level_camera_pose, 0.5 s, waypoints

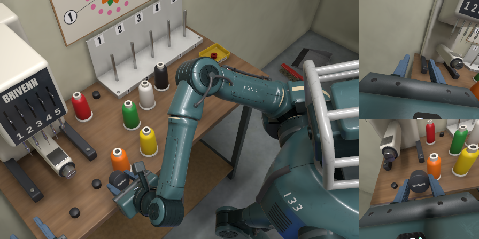R -158 791 407, -61 51 61, 71 0 71, 46. L -349 758 264, -70 0 71, 71 -1 70, 48. Base. Camera 901, 0 79 61, 100 0 0
R460698352439551561571500571046 L413689316430500571571499570048 B500500500

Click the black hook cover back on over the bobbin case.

R437694348429503570570500571033 L413690316430500571571499570048
